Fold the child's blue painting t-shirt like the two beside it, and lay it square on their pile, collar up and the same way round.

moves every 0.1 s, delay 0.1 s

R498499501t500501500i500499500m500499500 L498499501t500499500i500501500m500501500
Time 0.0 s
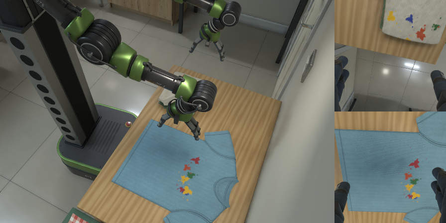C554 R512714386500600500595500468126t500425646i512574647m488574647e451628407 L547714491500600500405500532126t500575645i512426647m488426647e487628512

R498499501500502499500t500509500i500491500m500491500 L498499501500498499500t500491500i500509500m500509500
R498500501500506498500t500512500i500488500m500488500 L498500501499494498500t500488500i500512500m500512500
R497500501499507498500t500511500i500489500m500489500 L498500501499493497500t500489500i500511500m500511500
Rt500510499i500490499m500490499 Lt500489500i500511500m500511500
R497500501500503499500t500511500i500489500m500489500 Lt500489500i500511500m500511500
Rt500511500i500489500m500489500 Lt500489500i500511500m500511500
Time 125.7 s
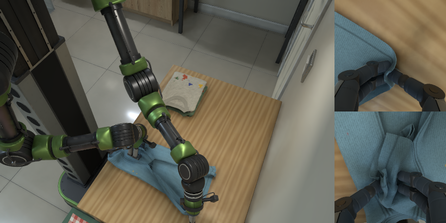C554 R473749383500600500454500411020t500482645i512519646m488519647e379695357 L522751323500600503504503400000t500504640i512493644m488491644e477679412

Lt500484492i500516493m500516493
Li500515493
Lt500483491i500517492m500517492
Lt500481489i500519491m500519491
Li500519490m500519490
Lm500520490
Lt500480488i500519490
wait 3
L501496503495501501500
L502492504491502503500
L504489505489503503500
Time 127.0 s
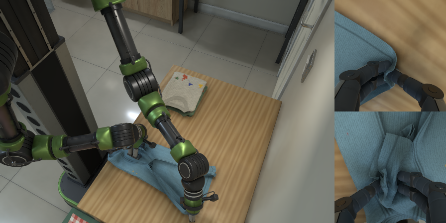C554 R473749383500600500454500411020t500482645i512519646m488519647e379695357 L522751323499600502504502400000t500504640i512493645m488491645e477680413

L504487505490503503500
L505486505491504503500
L504487506492504503500
L505487507493504503500
L506488508493503502500
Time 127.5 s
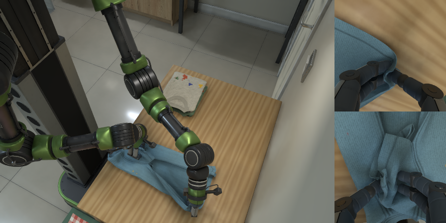C554 R473749383500600500454500411020t500482645i512519646m488519647e379695357 L524746325495599489499489401000t500503640i512493645m488492645e477684419

L506489509493503502500
L506490510493503502500
L507490510493503502500i500520490
L506492511493503502500
L507493511493503503500
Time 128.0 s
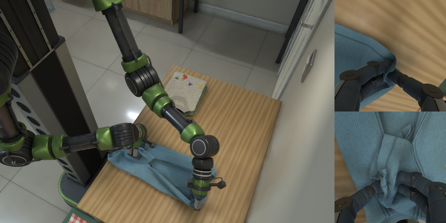C554 R473749383500600500454500411020t500482645i512519646m488519647e379695357 L526742328491598480495479402000t500503640i512494645m488492645e477686423

L507494511493504503500m500520490
L508495511493504502500
L507496512493504502500
L507497512493503502500
L507498512493503502500
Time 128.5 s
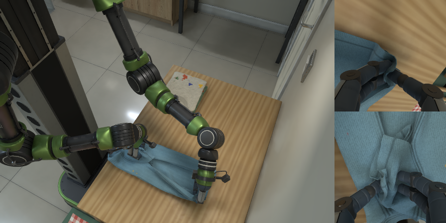C554 R473749383500600500454500411020t500482645i512519646m488519647e379695357 L529740332487595472491470405000t500503640i512494645m488492645e478687427

L507500512493503502500
L506501512493503502500
L506502511492503502500
L505503511492503501500
L505504510493503501500
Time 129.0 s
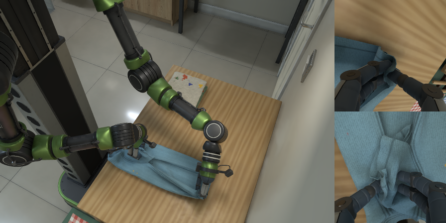C554 R473749383500600500454500411020t500482645i512519646m488519647e379695357 L531740336483591463488461409000t500503640i512494645m488492645e479688431

L504505510493503501500
L503506509493503502500
L503506509493503502500
L502507508493503502500
L503508507493503501500
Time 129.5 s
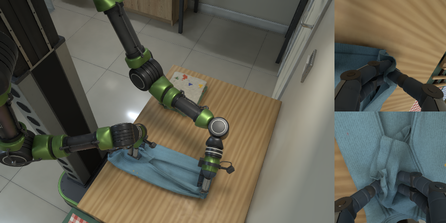C554 R473749383500600500454500411020t500482645i512519646m488519647e379695357 L533743339479587455486452413000t500503640i512494645m488492645e481688433

L502508506492503501500
L501508505493503501500t500480488
L501505503494502501500
hold
L500500501i500520489
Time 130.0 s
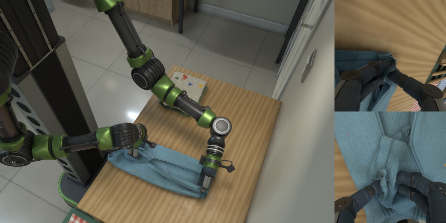C554 R473749383500600500454500411020t500482645i512519646m488519647e379695357 L534746341476582448483444419000t500503640i512494645m488492645e483688434

hold
hold
L500500505503500498500i500519489
L501500509506500497500t500487493i500513493m500514493
Rt500499500i500499500 L502499510508500496500t500502501i500501499m500502499
L502499510508500496500t500512504i500492501m500494501
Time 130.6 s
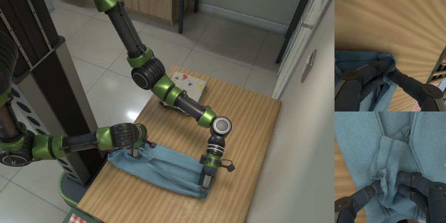C554 R473749383500600500454500411020t500482645i512519646m488519647e379695357 L534746342477583449483445418000t500503640i512494645m488492645e482688434

L502499508509500496500t500516505i500488501m500490501
L502499508509500496500t500515505m500491502
L502499507509500496500t500510502i500492501m500493501
Ri500499501 L502499508509500496500t500504500
L503499508511501495500i500498500
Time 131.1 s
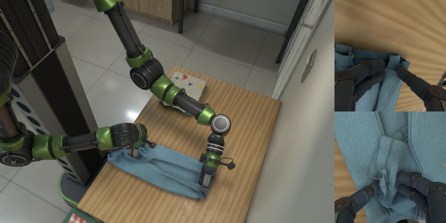C554 R473749383500600500454500411021t500481645i512519646m488519647e379695357 L535746346482590460480456412021t500520646i512482646m488482647e481688435

L504498509513502494500t500499500
L504498509515502493500
L504498509515503492500
L504499509516503492500
L504499509516503492500
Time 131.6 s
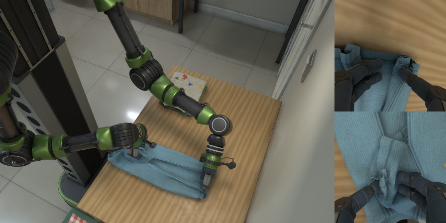C554 R473749383500600500454500411021t500481645i512519647m488519647e379695357 L537746349488596476475474407023t500520646i512480646m488481647e481688433

Rm500499500 L505499508516503492500
R500500501i500499499 L504499508516503492500
R500496500 L504499508516503493500
R500491500 L504498508516503493500
R500486500 L504497508516503493500
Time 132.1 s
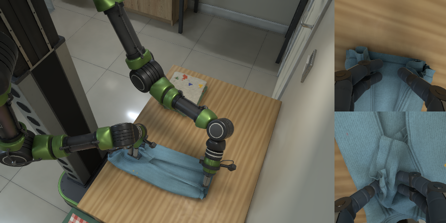C554 R473749383500600500454500411020t500481645i512518646m488518646e379695357 L539746353498600497470497405023t500520646i512480646m488481647e482686429

R499482500 L504496508516504493500
R500480499i500501500 L503497508516504493500
R499480499m500501500 L503496508515503493500t500504500i500496500m500496500
R500481498 L503495507510503496500t500509500i500492500m500491500
R500484498t500496500i500504500m500505500 L502493507504503499500m500492500
